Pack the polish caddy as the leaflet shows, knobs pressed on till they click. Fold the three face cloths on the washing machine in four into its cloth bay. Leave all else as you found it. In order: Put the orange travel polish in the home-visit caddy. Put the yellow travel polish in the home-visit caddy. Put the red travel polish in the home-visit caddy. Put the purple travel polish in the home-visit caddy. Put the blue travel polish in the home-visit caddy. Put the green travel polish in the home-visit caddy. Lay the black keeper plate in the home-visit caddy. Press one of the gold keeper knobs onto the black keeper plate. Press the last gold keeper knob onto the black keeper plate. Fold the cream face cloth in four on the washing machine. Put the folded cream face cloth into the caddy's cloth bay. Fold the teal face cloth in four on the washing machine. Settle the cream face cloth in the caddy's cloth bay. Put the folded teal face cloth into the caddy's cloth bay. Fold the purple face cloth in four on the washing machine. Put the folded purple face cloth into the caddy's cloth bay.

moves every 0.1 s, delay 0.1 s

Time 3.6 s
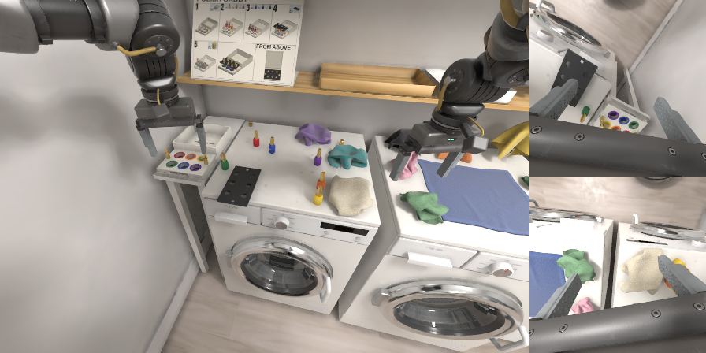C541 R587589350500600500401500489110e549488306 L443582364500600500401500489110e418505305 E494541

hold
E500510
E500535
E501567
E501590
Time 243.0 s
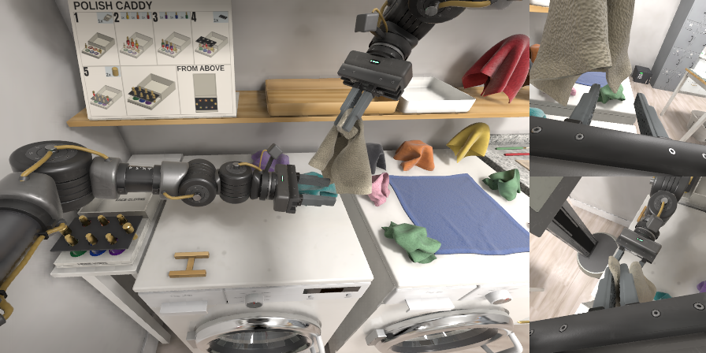C541 R532554345452577457433500574008e593496304 L536592340599512498498500400050e409565322 E497541

L525498500500502500500
L516499500
L506499500
L500500500500500500500
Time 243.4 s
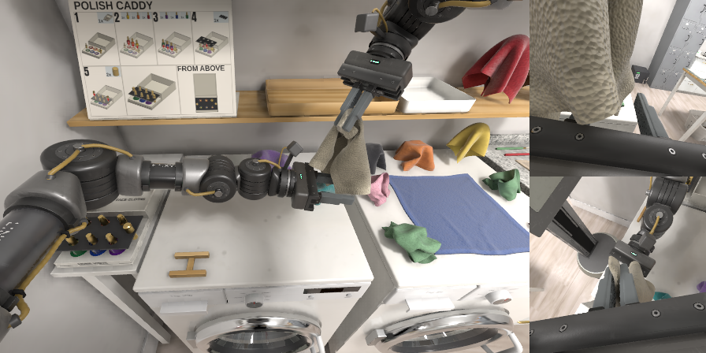C541 R532554345452577457433500574008e592496304 L545591340599512495495500400050e418565324 E497541

L499499500500500500483
hold
L500500500
hold
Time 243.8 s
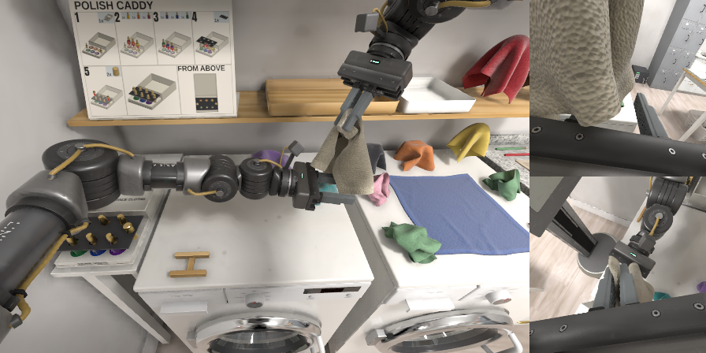C541 R532554345452577457433500574008e593496304 L545591340599512495495500400043e418565324 E497541

L500500500500500500490
L499500500500500500490
L500500500500500500493
hold
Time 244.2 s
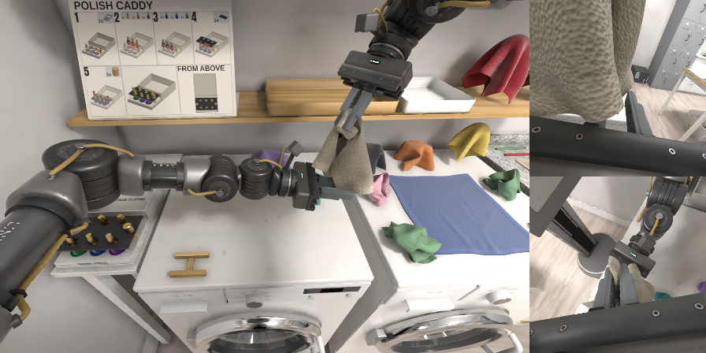C541 R532554345452577457433500574008e593496304 L545591340599512495495500400023e418565324 E497541

hold
hold
L499499499500500500492
L499499499500500500492
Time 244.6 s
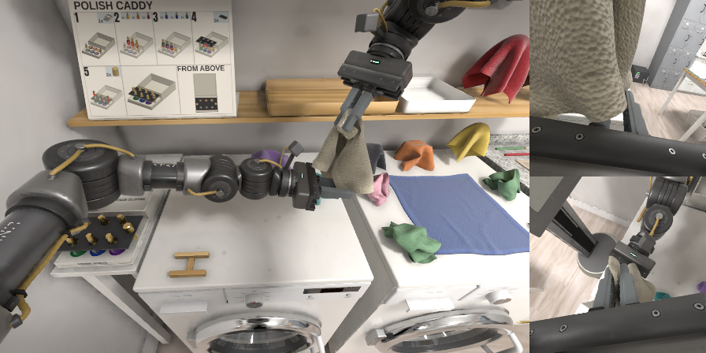C541 R532554345452577457433500574008e593496304 L545591340599512495495500400016e418565324 E497541

L500499500500500500495
hold
L500500500
hold
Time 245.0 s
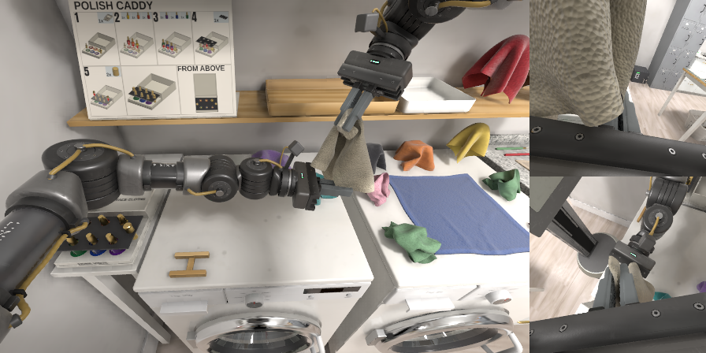C541 R532554345452577457433500574008e593496304 L545591340599512495495500400003e418565324 E497541

hold
hold
hold
hold
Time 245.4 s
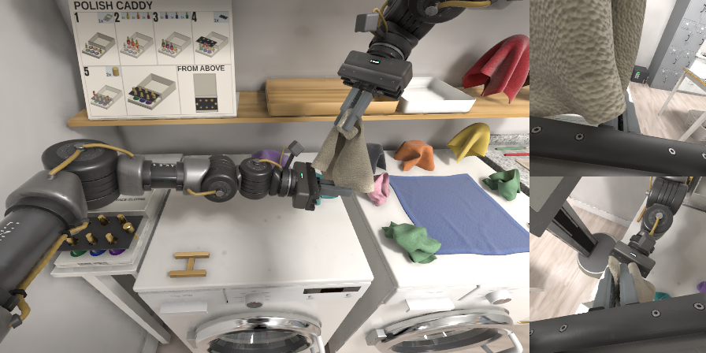C541 R532554345452577457433500574008e593496304 L545591340599512495495500400003e418565324 E497541

hold
hold
R504502499498504502500 L486497500500499503500
R508505499497509504500 L473493499500497505500e475479497
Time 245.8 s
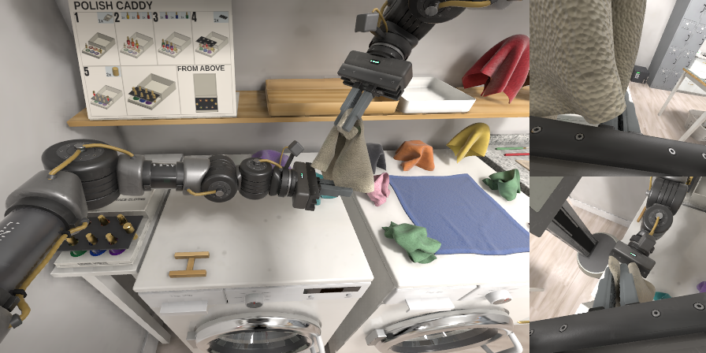C541 R532554344452576457433500574008e593496304 L545591340599512495495499400003e418565324 E497541

R511507499496511506500 L465491499500496507500e467471495
R511507499496512507500 L466491498500497507500
R510507499496512507500 L466489499500497508500
R509507499496512506500 L469487500500496508500
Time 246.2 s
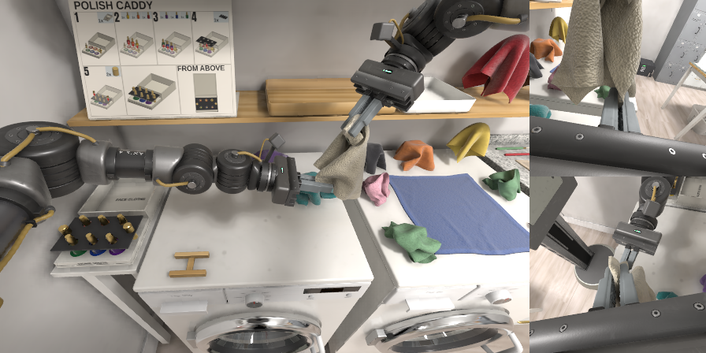C541 R536557344440570461445499584007e605504304 L532587340598521500500499400003e407556322 E497541

R507507499496511507500 L474483500500496509500
R505506498497511508500 L479480499500497510500
R504506498497511509500 L483476500499497511500
R504506498498510510540 L486475500499496511500
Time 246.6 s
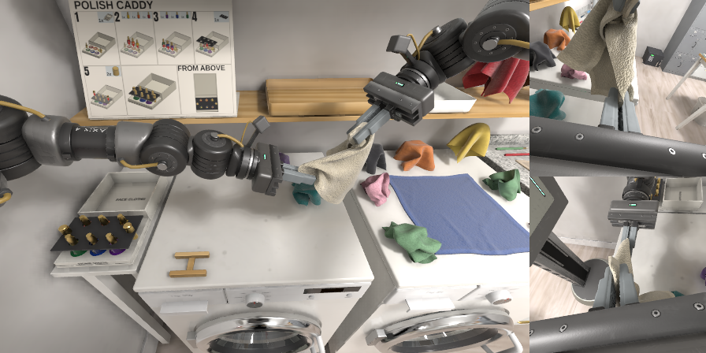C541 R539560344428562468459499591007e619516302 L522580340594533505505500400003e398544318 E497541

R503506498497510510540 L486473500499496511500
R502506498497510510540 L486473499499496511500e499454485
R502506498497511510531 L486473499499496511500
R503506497498511510500 L486473500499496511500
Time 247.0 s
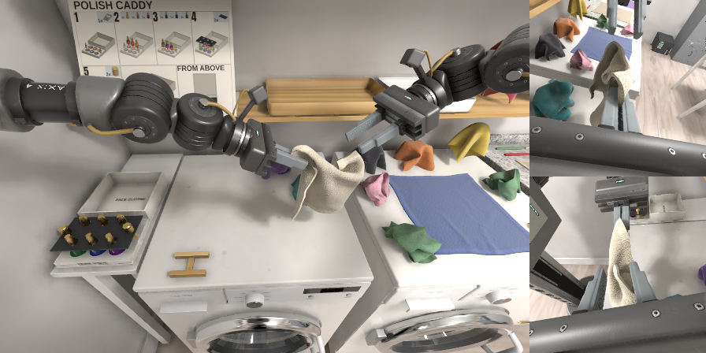C541 R540562343417550477472498596041e630529297 L516570340588547509511499401003e396527313 E497541

R504505497498511509500 L486473500498497511500
R503506498497510509500 L486473500498497511500
R503506499497510510500 L486473499499496511500
R503507499497509510500 L487474500499496510500
